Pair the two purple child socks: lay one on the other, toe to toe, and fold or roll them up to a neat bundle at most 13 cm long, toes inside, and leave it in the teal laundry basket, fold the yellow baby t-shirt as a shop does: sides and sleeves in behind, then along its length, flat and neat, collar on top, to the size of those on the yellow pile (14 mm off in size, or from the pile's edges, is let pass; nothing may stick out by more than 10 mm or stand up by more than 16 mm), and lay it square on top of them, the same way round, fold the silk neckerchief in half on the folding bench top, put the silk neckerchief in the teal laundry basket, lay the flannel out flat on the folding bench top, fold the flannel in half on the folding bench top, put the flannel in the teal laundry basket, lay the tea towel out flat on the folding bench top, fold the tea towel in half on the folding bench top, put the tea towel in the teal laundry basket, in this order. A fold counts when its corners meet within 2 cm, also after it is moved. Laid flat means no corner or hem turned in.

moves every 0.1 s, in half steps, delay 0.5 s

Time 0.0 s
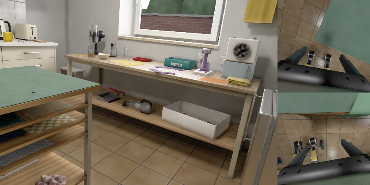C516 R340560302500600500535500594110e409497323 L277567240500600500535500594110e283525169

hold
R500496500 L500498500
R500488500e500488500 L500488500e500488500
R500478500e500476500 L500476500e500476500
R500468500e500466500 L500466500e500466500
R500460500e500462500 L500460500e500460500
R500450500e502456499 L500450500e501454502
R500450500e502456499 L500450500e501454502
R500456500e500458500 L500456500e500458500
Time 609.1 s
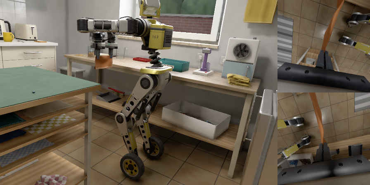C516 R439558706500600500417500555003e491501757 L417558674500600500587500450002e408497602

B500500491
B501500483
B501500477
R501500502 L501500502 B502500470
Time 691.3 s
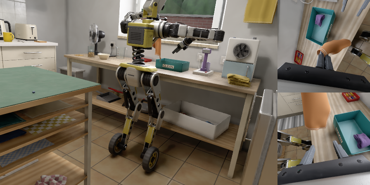C516 R585537724446570546557490581060e640495631 L548503750529589536461545420002e477470775

hold
hold
hold
hold
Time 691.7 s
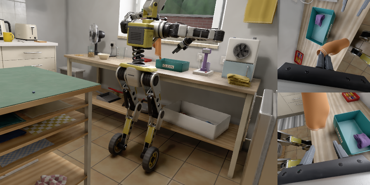C516 R585537724446570546557490581060e640495631 L548503750529589536461545420002e477470775

hold
hold
hold
hold
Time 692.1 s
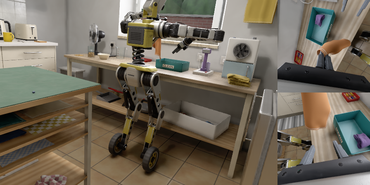C516 R585537724446570546557490581060e640495631 L548503750529589536461545420002e477470775

hold
hold
hold
hold
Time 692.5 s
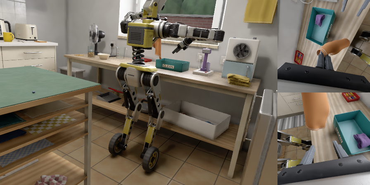C516 R585537724446570546557490581060e640495631 L548503750529589536461545420002e477470775

hold
hold
hold
hold
hold
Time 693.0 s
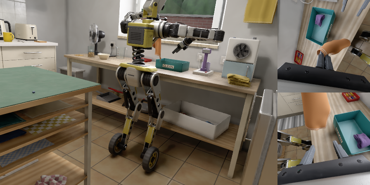C516 R585537724446570546557490581060e640495631 L548503750529589536461545420002e477470775

hold
hold
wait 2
R500500500498498501500 L500500500501506504500
R498500501500498503500 L500500500504514507500
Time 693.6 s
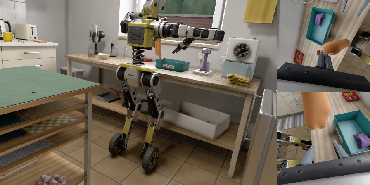C516 R585537724446570546557490581060e640495631 L548503750529589536461545420002e477470775

L498500501505518509500
R500498503 L498500501505520509500
R500498503500500503500 L498500501506524510500
R500498503 L497502500508528512500
L497500500508530512500
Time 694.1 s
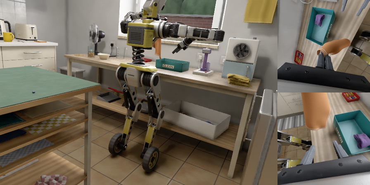C516 R585537724445570546557491582060e640495632 L548503750528589535457545421002e478470775

R500498503500498503500 L496500501509532513500e489486496
L496500501509532513500e485476492
R500498503500500503500 L497500500509532513500
R500498503500500503500 L497500500507534515500
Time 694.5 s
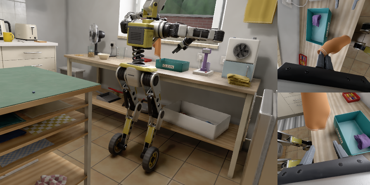C516 R584537725444569546557492582060e640495632 L548504750528590535442544432002e477471775

R500498503501500504500 L497500500507534515500
R500500503 L496502501509534513500
R500498503501500502500 L496502501509534513500
R500498503500498503500 L497502503507532515500
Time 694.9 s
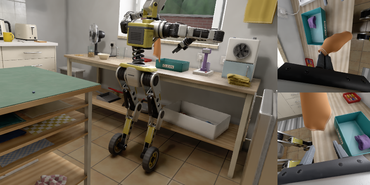C516 R584536725443568545556493582060e640496632 L547504751527590534422541453002e475468774

R500498503 L498500501507532515500
R500498503500500503500 L497500500507534515500
R500498503 L497500500508534512500
R500498503500500503500 L497500500508534512500e494498500
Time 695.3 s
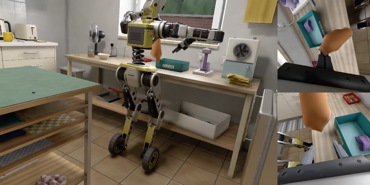C516 R584536726441567546556494582060e640496633 L546504751526591533410535475002e475469775

R500498503501498504500 L497500500506534513500
R500498503 L496500501507534515500
R500498503 L496502501507534515500
R500498503500500503500 L496502501508534512500
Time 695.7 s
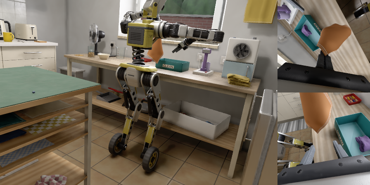C516 R584536726440566545556495583060e641496633 L545504751524592532403525500002e475469775

R500498503 L498500501508534512500
R498500504500498503500 L498500501506534513500
R500500503500498503500 L497500500506534513500e497496500
R500498503501500504500 L496500501506534513500e488482495
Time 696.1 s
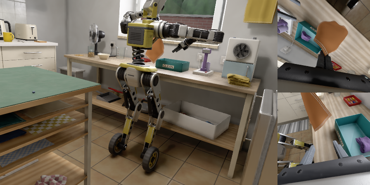C516 R584535727438564545555495583060e641497634 L545504751522592531405515526002e475469775

R500498503 L496500501506534513500
R500498503500500503500 L497500500505534512500e493494498
R501498504500498503500 L497500500506536510500
R500498503 L496500501508536512500
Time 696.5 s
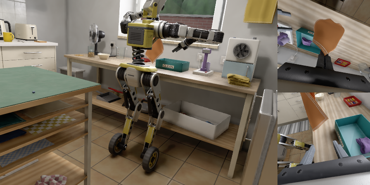C516 R584535728436563544555497584060e641497635 L544504751521593530413504550002e475470775

R500498503500500503500 L496502501506534513500
R500498503 L497502500506534513500
R500498503500500503500 L497500500505534512500
R500498503503498503500 L497500500505534512500
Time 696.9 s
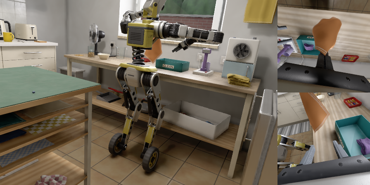C516 R584535728435561544555498584060e641498635 L543504751520594528429494570002e473468774

R500498503 L496502501505532512500
R500500503500500503500 L498502501503530510500
R500500503 L498500501505528509500
R500498503500500503500 L497500500504524507500e499498498
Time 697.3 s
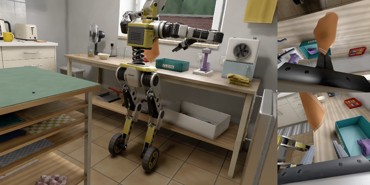C516 R584534729434560544555499584060e641498635 L543505751519594528451484586002e473469775

Re500496503 L497500500504522507500
L498500501502518506500
R498500501 L498500501501514504500
L500500500500508503500
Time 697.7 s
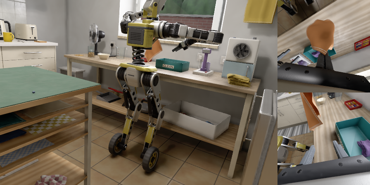C516 R584534730432558544554499584060e641498636 L542505752518595526474479594002e473470775

L500500500501506502500
hold
hold
hold
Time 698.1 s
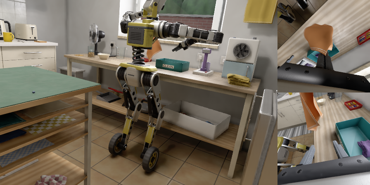C516 R584534730431558544554500584060e641498636 L542505752517595526491475596002e473470775

hold
hold
hold
hold
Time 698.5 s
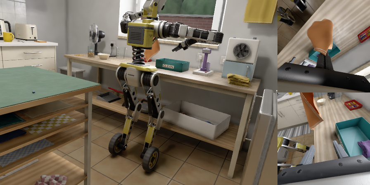C516 R584534730431558544554500584060e641498636 L542505752517595526494475597002e473470775

hold
hold
hold
hold
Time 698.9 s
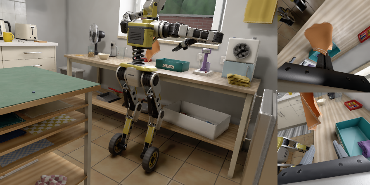C516 R584534730431558544554500584060e641498636 L542505752517595526494475597002e473470775

hold
hold
hold
hold
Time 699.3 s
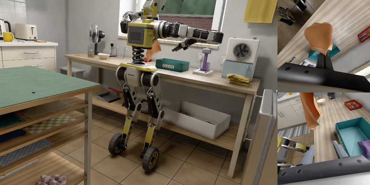C516 R584534730431558544554500584060e641498636 L542505752517595526494475597002e473470775

hold
hold
hold
hold
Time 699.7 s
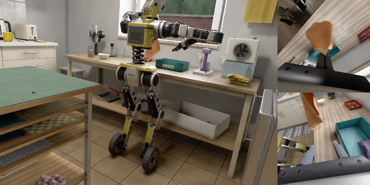C516 R584534730431558544554500584060e641498636 L542505752517595526494475597002e473470775

hold
hold
hold
hold
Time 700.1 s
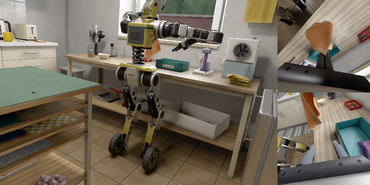C516 R584534730431558544554500584060e641498636 L542505752517595526494475597002e473470775

hold
hold
hold
hold
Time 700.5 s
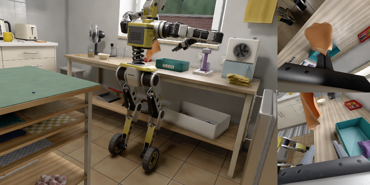C516 R584534730431558544554500584060e641498636 L542505752517595526494475597002e473470775

hold
R498500501500498503500
R492500509501492504500
R485500516500486506500
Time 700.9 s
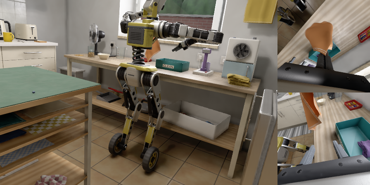C516 R584534730431558544554500584060e641498636 L542505752517595526494475597002e473470775

R477500522502480509500
R471500525503476510497
R466500528503474513500
R463502531504474515500e490520566
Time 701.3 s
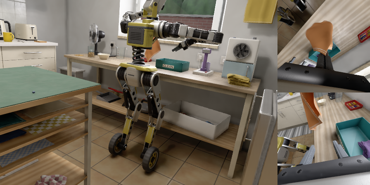C516 R583534731429557543552500586060e641499638 L542505752517595526494475597002e473470775

R461502531506476516500
R462500530507478518500
R464500528507480518500
R464502528506484516500
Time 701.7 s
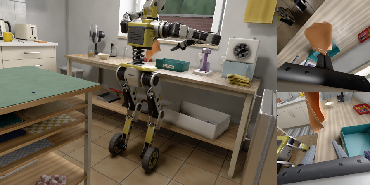C516 R577534736419550530536502593057e640503650 L542505752517595526494475597002e473470775

R465502524505488512500
R470502520502492509500
R472504516501496507500e483524523
R472504513501500504500e485526516
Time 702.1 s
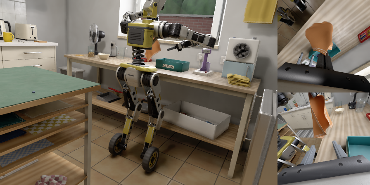C516 R569534743409538518520501598057e636509663 L541505752517595526494475597002e473470775

R471506509501500504500e488518510
R468508506501500504500
R469510503
R470508502500500503500
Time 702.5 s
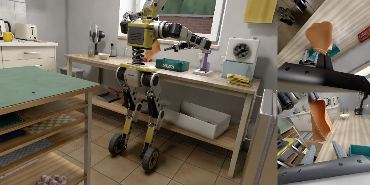C516 R561534748405530512513500599057e632514671 L542505752517595526494475597002e473470775

R473508499
R477508498501502502500
R483506499501502502500
R489504499
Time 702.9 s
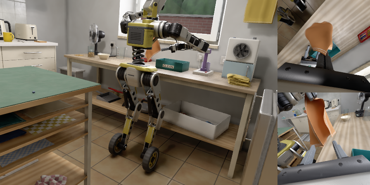C516 R556536749405528512513500599057e629518673 L542505752517595526494475597002e473470775

hold
hold
hold
hold
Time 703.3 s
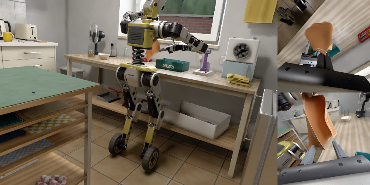C516 R551538749404526513513500599057e628520674 L542505752517595526494475597002e473470775

hold
hold
hold
hold
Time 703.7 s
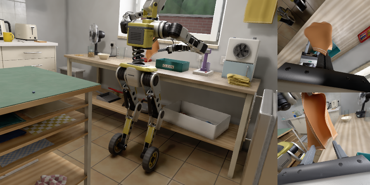C516 R550538749404526513513500599057e628520674 L542505752517595526494475597002e473470775

hold
hold
hold
hold
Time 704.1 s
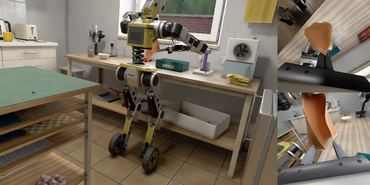C516 R550538749404526513513500599057e628520674 L542505752517595526494475597002e473470775

R497500500500500500486
R496502501500500500473
R493502501
R493502501
hold
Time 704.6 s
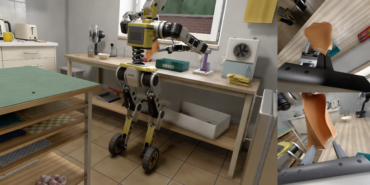C516 R550538749404526513513500599057e628520674 L542505752517595526494475597002e473470775

hold
R500500500500500500490
hold
R500500500500500500490
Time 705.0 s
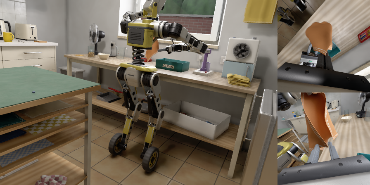C516 R549538749404526513513500599030e628521674 L542505752517595526494475597002e473470775

hold
hold
hold
R500500500500500500495
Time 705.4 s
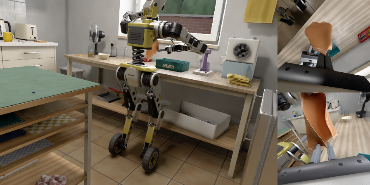C516 R549538749404526513513500599020e627521675 L542505752517595526494475597002e473470775

R500500500500500500495
hold
hold
hold
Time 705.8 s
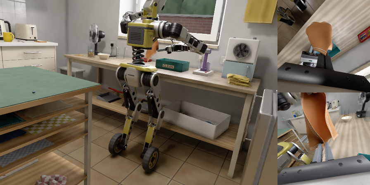C516 R549538749404526513513500599002e627521675 L542505752517595526494475597002e473470775

hold
hold
hold
hold
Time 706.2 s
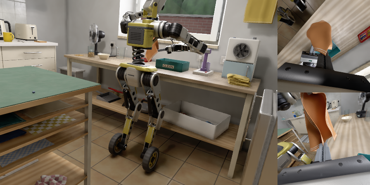C516 R549538749404526513513500599002e627521675 L542505752517595526494475597002e473470775

hold
hold
hold
hold
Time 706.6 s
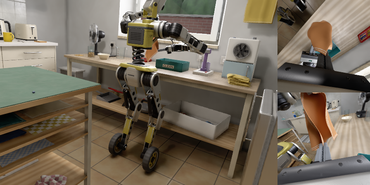C516 R549538749404526513513500599002e627521675 L542505752517595526494475597002e473470775

hold
hold
hold
hold
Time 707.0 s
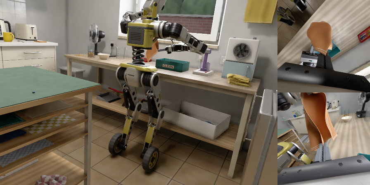C516 R549538749404526513513500599002e627521675 L542505752517595526494475597002e473470775

hold
hold
hold
hold
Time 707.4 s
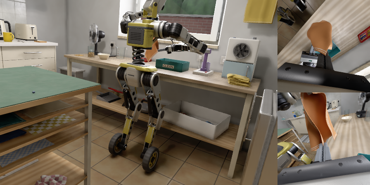C516 R549538749404526513513500599002e627521675 L542505752517595526494475597002e473470775

hold
hold
hold
hold
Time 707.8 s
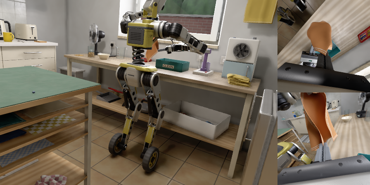C516 R549538749404526513513500599002e627521675 L542505752517595526494475597002e473470775

hold
hold
hold
hold
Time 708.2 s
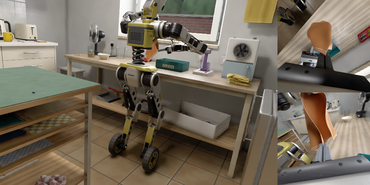C516 R549538749404526513513500599002e627521675 L542505752517595526494475597002e473470775

hold
hold
hold
hold
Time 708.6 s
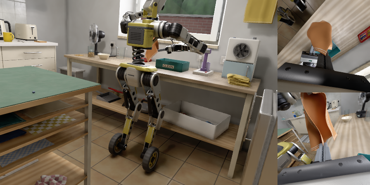C516 R549538749404526513513500599002e627521675 L542505752517595526494475597002e473470775

hold
hold
hold
hold
hold
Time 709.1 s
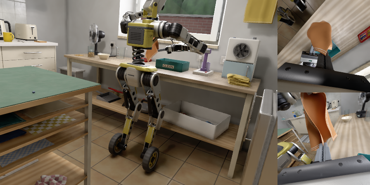C516 R549538749404526513513500599002e627521675 L542505752517595526494475597002e473470775

hold
hold
hold
hold
hold
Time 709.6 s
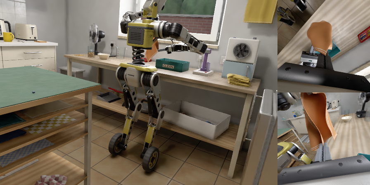C516 R549538749404526513513500599002e627521675 L542505752517595526494475597002e473470775

hold
hold
hold
hold
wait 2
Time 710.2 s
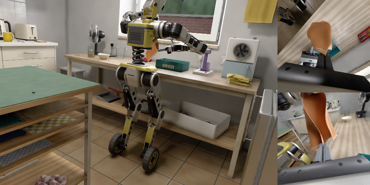C516 R549538749404526513513500599002e627521675 L542505752517595526494475597002e473470775

hold
hold
hold
hold
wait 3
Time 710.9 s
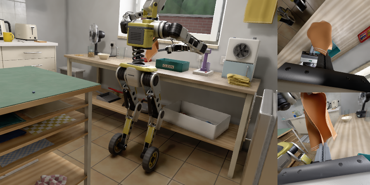C516 R549538749404526513513500599002e627521675 L542505752517595526494475597002e473470775

R503498497499500498500 L499500498499492498500
R506496498498502494500 L497502500497484497500
R509494495498502491500 L497504500496478495500
R509492492498504488500 L497506500495474494500
R511492491497504487500 L499506498494470492500
R513490491498504486500 L497506500492466491500
R512490490498504486500e516464491 L497506500492464491500
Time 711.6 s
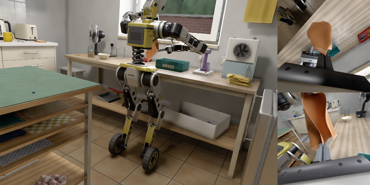C516 R549538748405528513514501599002e628520674 L541505752517595526488476596002e473470775

R512490490496506485500 L496508498494464492500
R512488490496506485500 L496506498494464492500
R512490490497506484500 L497506497494464490500e493494498
R511490491497504484500 L499508498494464490500
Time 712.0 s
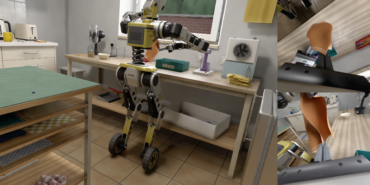C516 R551536747408536515516501599002e631514672 L541506751516595526469480593002e472470775

R512490490497504484500 L497508500492464491500
R512490490497506484500 L497508500494464492500
R512492490497506484500 L497506497494464492500
R512492490497506484500 L497506497494464492500
